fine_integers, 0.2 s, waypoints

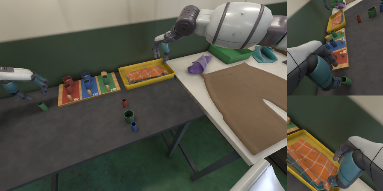R 718 -461 128, 0 0 -100, 100 0 0, 52, tips 21 22 153, 30 94 154, 6 94 154. L 801 179 104, 3 0 -100, -18 98 0, 36, tips 21 -30 153, 30 -88 154, 6 -87 154. Head -32 49. Camera 219 -41 530, 56 -35 -75, -52 -85 0
71759,-46118,12801,-22159,-22244,8,5183,2140,2181,15302,2995,9407,15447,581,9401,15408,80090,17936,10350,-2739,30967,-26,3648,2140,-3033,15289,2956,-8757,15438,608,-8684,15445,-5505,8494

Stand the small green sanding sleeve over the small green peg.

71768,-46134,12771,-22157,-22244,24,5215,2131,2210,15300,2990,9367,15444,586,9347,15409,79095,19076,9149,-3182,31293,-105,3890,2125,-2757,15268,2939,-8731,15438,606,-8706,15458,-5502,8494
